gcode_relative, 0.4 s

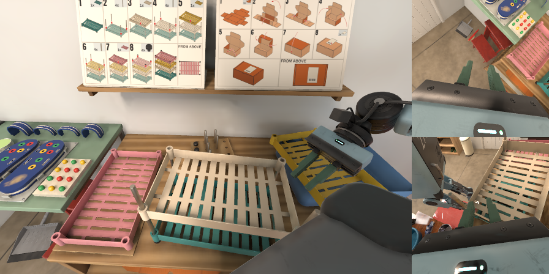R 271 -346 303, -2 79 -61, 100 1 -2, 28. L 368 494 334, 61 5 -79, 8 -100 0, 35. Base. Head -27 40. Camera 160 -38 630, 68 -35 -64, -45 -89 0

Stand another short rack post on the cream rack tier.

T1 G91 G1 X97.4 Y-12.5 Z-23.3 A-2.0 B-0.1 C-14.2 S27.8
